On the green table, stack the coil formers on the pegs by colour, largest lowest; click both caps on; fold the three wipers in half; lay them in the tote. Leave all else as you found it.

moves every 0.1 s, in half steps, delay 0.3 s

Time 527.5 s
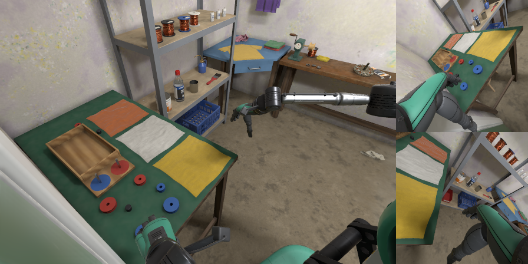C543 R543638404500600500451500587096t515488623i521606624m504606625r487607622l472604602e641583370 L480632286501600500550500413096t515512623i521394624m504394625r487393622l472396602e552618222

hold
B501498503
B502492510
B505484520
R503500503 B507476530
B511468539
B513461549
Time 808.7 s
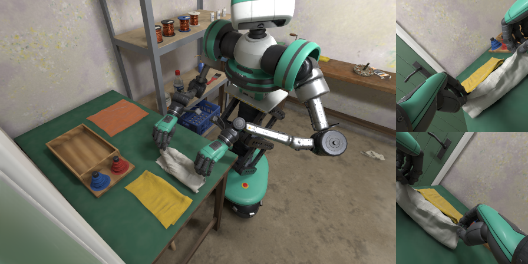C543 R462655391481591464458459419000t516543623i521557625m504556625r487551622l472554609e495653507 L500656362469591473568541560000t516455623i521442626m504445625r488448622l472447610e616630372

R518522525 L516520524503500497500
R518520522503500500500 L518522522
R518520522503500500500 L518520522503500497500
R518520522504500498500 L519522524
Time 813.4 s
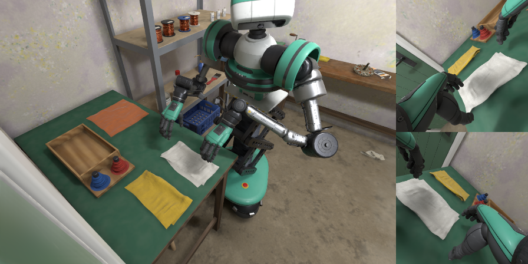C543 R470652414497600494449493414090t514494625i521599625m504599625r487599621l473598606e494652508 L511653383494600496576507565068t515495625i521412625m504412625r487412622l472410609e609634373

L500500500
hold
hold
R486500507502504501500t501494498i500505499m500506500r500507500l500505497
R470502517503506503500i500506499m500507500r500508500
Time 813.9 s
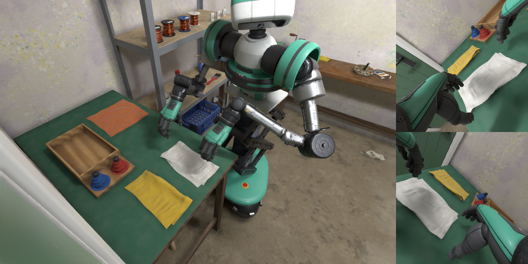C543 R470651414497600495448495414090t515494625i521599625m504599625r487599621l472599605e493652507 L510652383496600496576505565068t515495625i521412625m504412625r487412622l472410609e607634373

R451504527503508503500i500505499
R439506536505510504500
R431506539506514505500t500499500i500501500
R431506539506514505500
R431508539506512505500
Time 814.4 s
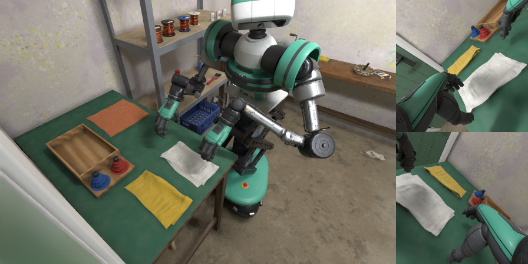C543 R464652417496600497446495416096t515489623i521605624m504606625r487607621l473601604e492651509 L510652383496600496576505565068t515495625i521412625m504412625r487412622l472410609e607634373

R433508540506512505500
R433506540506514505500
R431506539506514505500
R431506539506512505500
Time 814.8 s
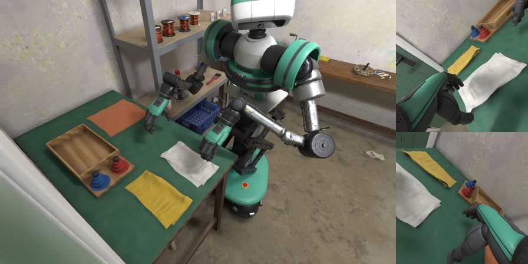C543 R450653425493600502438497421096t515488623i521606624m504606625r487607621l473601604e489649514 L510652383496600496576505565068t515495625i521412625m504412625r487412622l472410609e607634373

R433506538506512505500
R445506532505510504500
R460504524505508504500
R480500512
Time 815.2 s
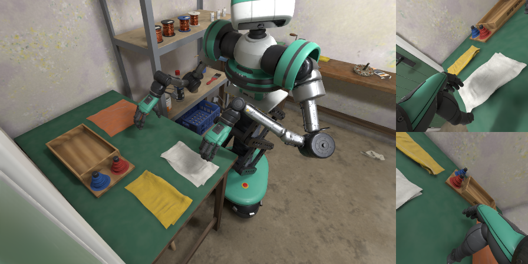C543 R436655434490599507431498427096t515488623i521606624m504606625r487607621l473601604e486647518 L510652383496600496576505565068t515495625i521412625m504412625r487412622l472410609e607634373

hold
R500500500
hold
R499500502
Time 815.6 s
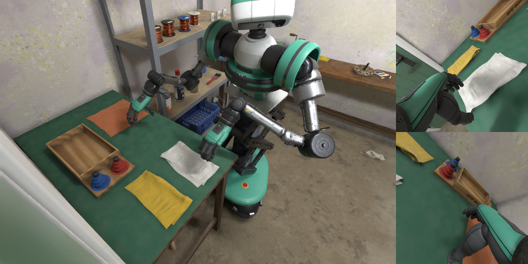C543 R427656439489599510427499431096t515488623i521606624m504606625r487607621l473601604e484646519 L510652383496600496576505565068t515495625i521412625m504412625r487412622l472410609e607634373

R491502505500502500500
R481504510502504501500
R469508519503504503500
R458512525503506503500
R451514527503506503500
